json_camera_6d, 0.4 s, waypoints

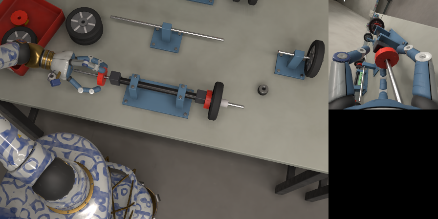R -199 -108 1292, 96 27 12, -18 25 95, 70, tips 0 -43 147, 38 22 146, -38 22 146. Base. Camera 1293, 0 -30 -95
{"arm": {"position": [-0.199, -0.108, 1.292], "rotation": [-0.223, 0.930, -0.291, -0.184, 0.253, 0.950], "gripper": 0.070, "thumb": [0.000, -0.043, 0.147], "index": [0.038, 0.022, 0.146], "middle": [-0.038, 0.022, 0.146]}, "base": [0.000, 0.000, 0.000]}

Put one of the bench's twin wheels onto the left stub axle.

{"arm": {"position": [-0.301, -0.135, 1.298], "rotation": [-0.222, 0.930, -0.294, -0.198, 0.252, 0.947], "gripper": 0.070, "thumb": [0.000, -0.044, 0.147], "index": [0.038, 0.022, 0.146], "middle": [-0.038, 0.022, 0.146]}, "base": [0.000, 0.000, 0.000]}
